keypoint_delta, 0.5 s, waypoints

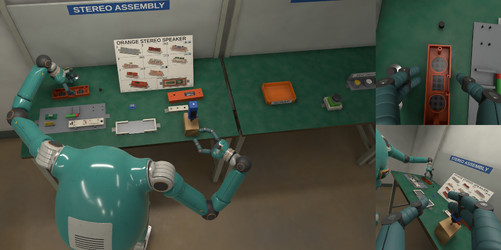R 122 1347 750, -79 7 60, 52 -43 74, 35, tips 0 -26 145, 12 25 146, -12 25 146. L -555 1527 1145, 37 93 8, 20 1 -98, 67, tips 0 43 145, 12 -41 146, -12 -41 146. Base. Camera 1591, 4 86 51, 100 -5 0

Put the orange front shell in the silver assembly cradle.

R500500500498502497502498503t500500500i500500500m500500500 L501539499501500495499500503t500500500i500500500m500500500 B500500500
